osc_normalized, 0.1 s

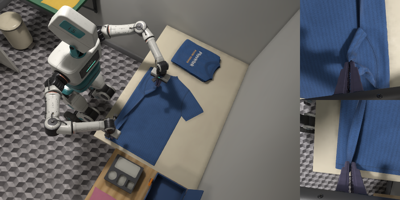R 486 -290 819, 0 0 -100, 100 0 0, 5. L 568 206 851, -1 0 -100, -100 0 1, 3. Base. Camera 789 -597 2405, -12 39 -91, 87 49 9

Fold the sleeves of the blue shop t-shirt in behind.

[0.021, 0.002, -0.014, 0.000, 0.000, 0.000, 0.90, 0.042, -0.002, -0.041, 0.000, 0.000, 0.000, 1.00, 0.000, 0.000, 0.000]
